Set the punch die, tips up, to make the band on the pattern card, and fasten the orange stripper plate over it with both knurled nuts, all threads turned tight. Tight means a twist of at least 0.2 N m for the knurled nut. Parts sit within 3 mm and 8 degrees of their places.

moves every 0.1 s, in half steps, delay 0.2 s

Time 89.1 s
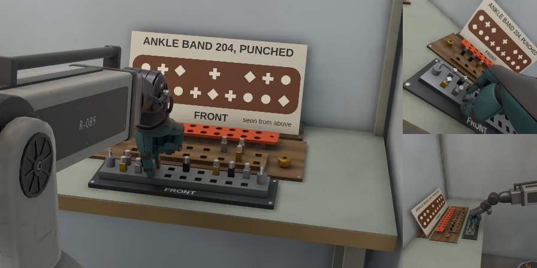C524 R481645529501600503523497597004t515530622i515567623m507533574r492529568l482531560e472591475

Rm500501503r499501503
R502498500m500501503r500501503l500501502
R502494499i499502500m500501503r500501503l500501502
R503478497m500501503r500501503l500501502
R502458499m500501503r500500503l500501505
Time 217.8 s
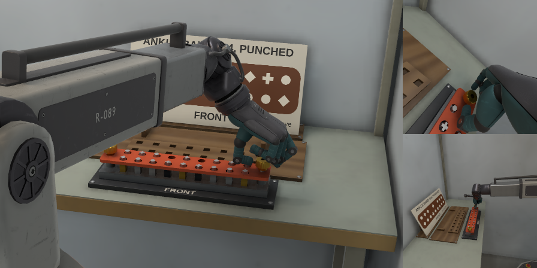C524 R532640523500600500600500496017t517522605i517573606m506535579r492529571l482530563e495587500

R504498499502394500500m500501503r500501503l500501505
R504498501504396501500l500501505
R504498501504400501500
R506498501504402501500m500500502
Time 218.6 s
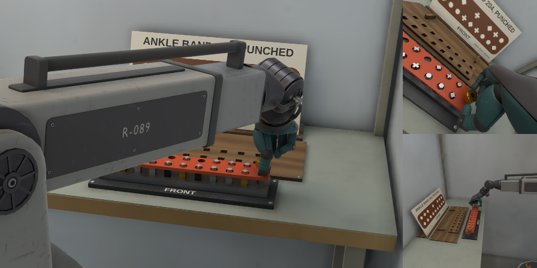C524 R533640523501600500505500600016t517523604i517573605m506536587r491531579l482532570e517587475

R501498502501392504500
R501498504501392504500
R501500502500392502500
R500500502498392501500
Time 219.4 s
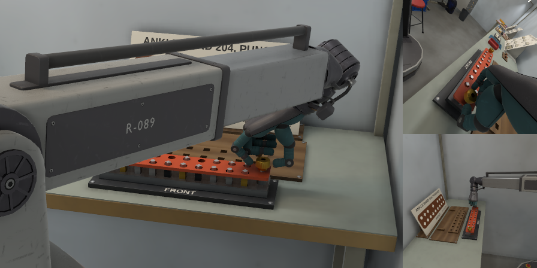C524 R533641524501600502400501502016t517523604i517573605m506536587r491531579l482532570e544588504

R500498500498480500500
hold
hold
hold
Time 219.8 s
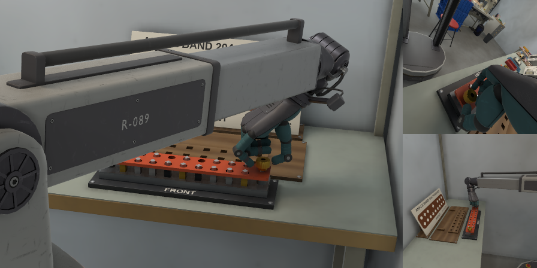C524 R532640524500600501404501471016t517523604i517573605m506536587r491531579l482532570e543588514

Rt501504499i501496500
Rt501505499
Ri501495500
Rt500503500i500495500
Ri500495500
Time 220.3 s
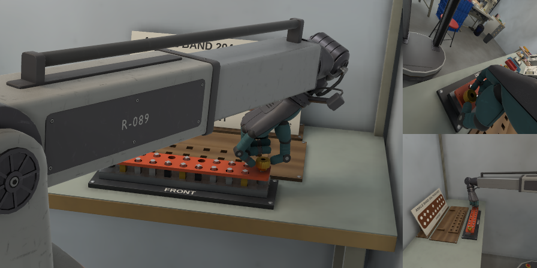C524 R532640524500600501404501472011t517527604i518569605m506536587r491531579l482532570e543588514

Rt500502500i499500500
Rt500500499i500497499r500500499
Rt500504498i501493496m500499497r500499496l501500498
Rt501508497i502488494m500498496l501499496
Rt501509497m500498496r500499496l502499496
R502500500500512502500t501511496i502488494m500498496r500499496l502499496
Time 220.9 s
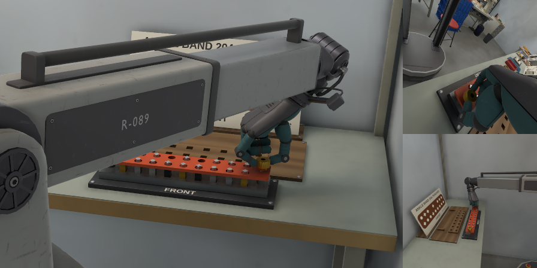C524 R532640524500600501404501472007t517529603i518565605m506535585r491531577l482532569e543588514

R502500500500528502500m500498496r500499496l501500496
R502502499500548500500m500499496r500499496l501499496
R502502500500568500500m500499496r500499496l501499496
R502502499500586502500m500499496r500499496l501500496
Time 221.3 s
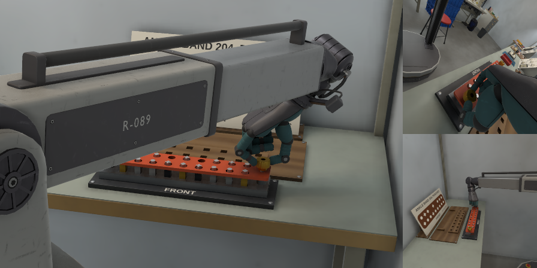C524 R532640524500600501401500486004t517529604i518565605m506533580r491530573l483531563e544588512

R502502499501600502500m500499496r500499496
R502502499502606500500m501499496r500499496
R502502499502608500500m501500496r500500496l500501499
R502502499502610500500
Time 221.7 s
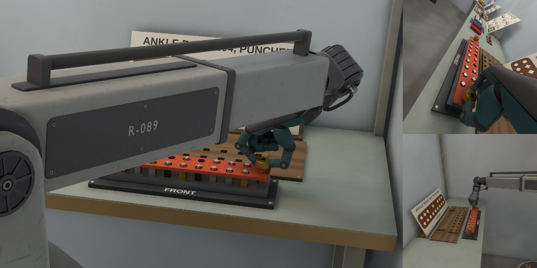C524 R533640524500600500414500551004t517530603i518565605m507532575r492528568l484531558e543588496

R500502498500610500500
R500502498500610498500m500501498r500500497
R500502498502610499500
R500502498502604499500
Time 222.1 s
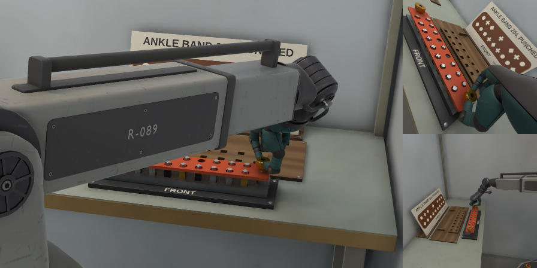C524 R533640523499600499479500598004t517530604i518565605m507532572r492528566l484531557e530587479

R500502500500600498500
R500502500500598498500
R498502500501598496500
R500502500499602496500
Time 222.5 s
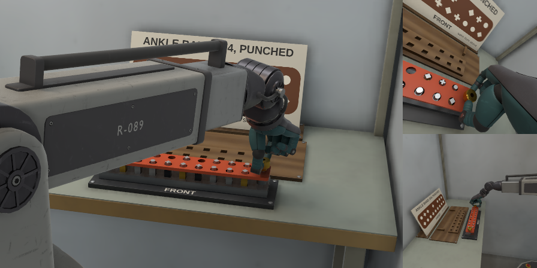C524 R533640523499600500554501584004t517530604i518565605m507533570r492528565l484531557e510587476

R500500500499604498500
R500500500499608498500
R501502502499610498500
R501502502497610497500
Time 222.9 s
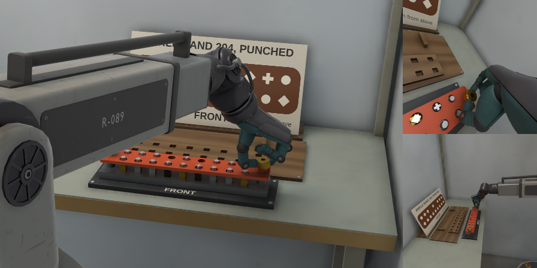C524 R532640522499600502597501523004t517530604i518565605m507533570r492528565l484531557e497587487

R501502502496610499500
R501502502496608499500
R501502502498608501500
R501500502498604501500
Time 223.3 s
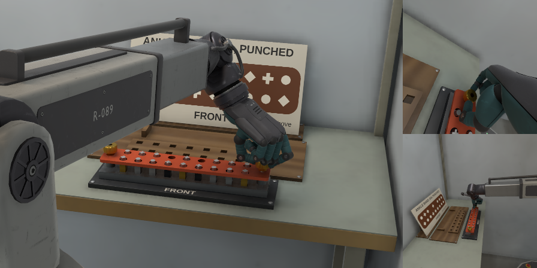C524 R532641523500600502583501444004t516530604i518565605m507533570r492528565l484531557e496588508

R503500503496590501500
R504500501496566501500
R502500500498532501500
hold
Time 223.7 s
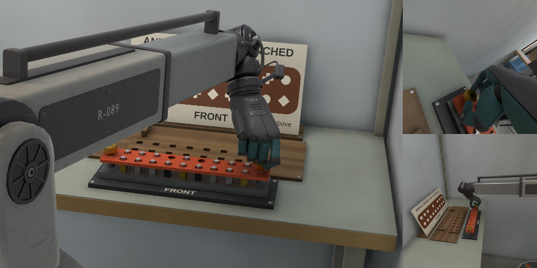C524 R532640523501600501527501404004t516530604i518565605m507533570r492528565l484531557e509588524

hold
R502500499498496500500t502506497i501493497
R502502499500490500500t500501500i500499500r500500499l500499500
R502502499500476500500t500499500i500501500r500500499l499500500
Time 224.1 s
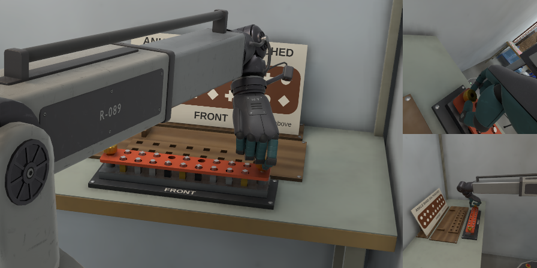C524 R532640523500600501519501402004t516530604i518565605m507533570r492528565l484531557e512588526

R502500499500460500500r499500500l500501500
R502500499500440500500t500499500r500500501l501500500
R502500499500424500500t499498500i500501500r501500500
R503500497500410500500t499495500i500504500r501500500
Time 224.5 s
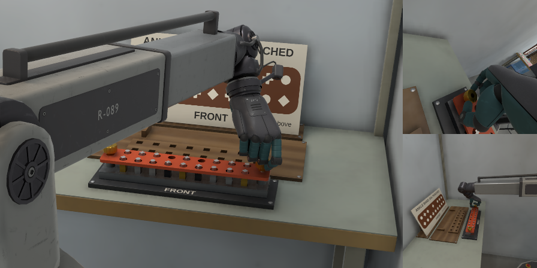C524 R532641523500600501541501409006t517529604i518567605m507533570r492528565l483532556e508588524

R503500497500398498500t499493502i499506500m499501507r500500503l500500506
R502498499500392498500t500496500m499501511r499500505
R502498500500390498500t501499500m499502511r499502508l499501509
R502500499502392499500m500503508l499500505
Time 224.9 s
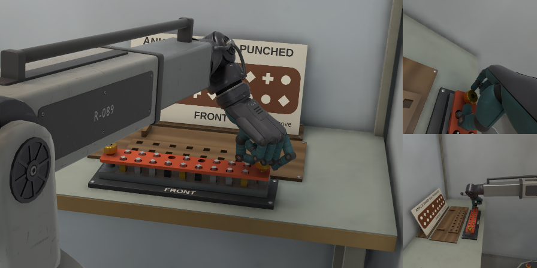C524 R532641523500600500590500457015t516523605i517572605m507533574r492528568l484531559e498588510

R502500499502392500500m500502506r500501503l500500506
R502498499502392500500m500501503r500501503l500500505
R504498501504394501500m500501502r500501503
R504498501504396501500
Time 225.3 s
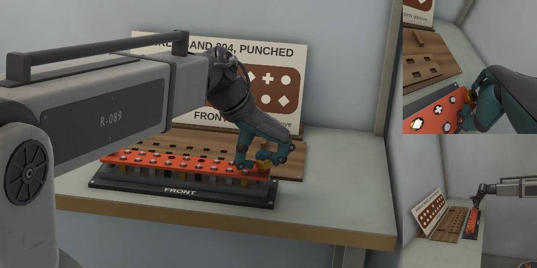C524 R532641523500600499593501536017t517523605i517573605m507535585r492530575l483531566e496587489

R506498501504400501500m500501501l500501502
R506498501504402501500
R505498503504400501500
R503498503501396502500l500501501
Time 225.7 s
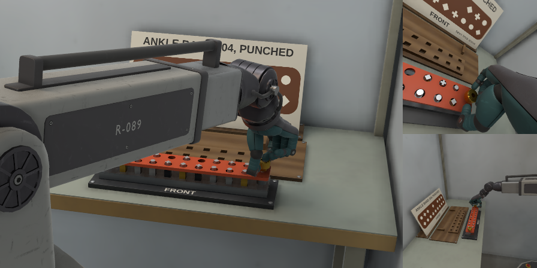C524 R533641523501600499542500591017t517523605i517573605m507536586r492531578l483532569e508587476

R501498504501394502500
R501500504501392502500
R501500504501392504500
R501498504499390504500l500500501
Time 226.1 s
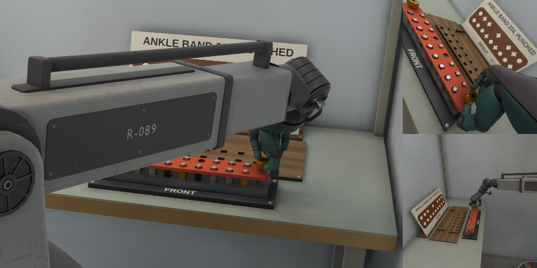C524 R533641523502600500466500594017t517523605i517573605m507536586r492531578l482532570e527587478

R501498502499394504500
R501500502500394502500
R500500502500394502500
R500498502498402501500
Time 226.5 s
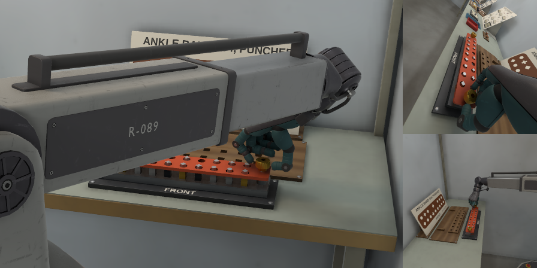C524 R533641524501600501408500540017t517523605i517573605m507536586r492531578l482532570e542588494

R500498502496420501500
R500498502498448501500
hold
R500498498498496501500
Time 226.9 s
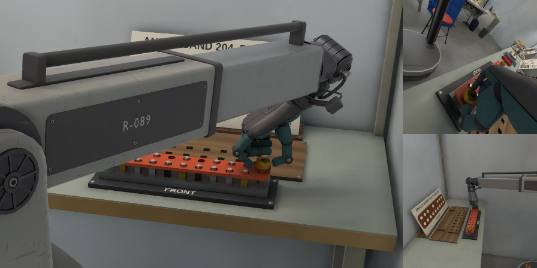C524 R532641524500600501403501476017t517523605i517573605m507536586r492531578l482532570e544588512

hold
R502500500t500501500i500499500
Rt501504500i501496500
Rt501505500i501495500
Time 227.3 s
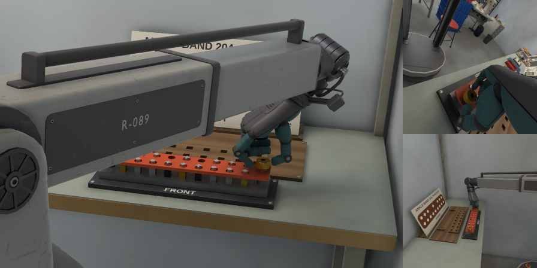C524 R532641524500600501404500471017t517523605i517573605m507536586r492531578l482532570e543588515

Ri501495500
Rt500502499i500495499
Rt500502499i500495499
Rt500502500i500498500
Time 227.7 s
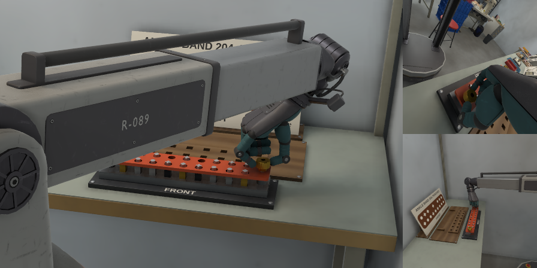C524 R532641524500600500404500471010t518527605i518568605m507536586r492531578l482532570e543589515

Rt500503500i500501500
Rt500501499i501496498r500500499
Rt500505497i501491496m500498496r500499496l501500497
Rt501509496i502487494l502499496
R502500500500512500500m500498496r500499496
R502500500500530500500t501511495i502488494m500498496r500499496l501499496
R502500499500550500500m500498496r500499496l501499496
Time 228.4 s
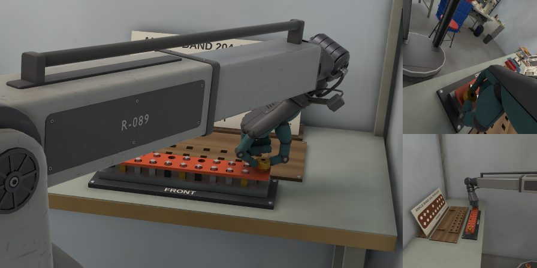C524 R532641524500600500404500472006t518529604i518565605m507535583r492530575l483531567e543589515

R502500499500566500500m500499496r500499496l501499496
R502500499500584500500m500499496r500499496l501500496
R502500499500600500500m500499496r500499496l501500497
R502500499502608500500m500499496r500499496l501500497
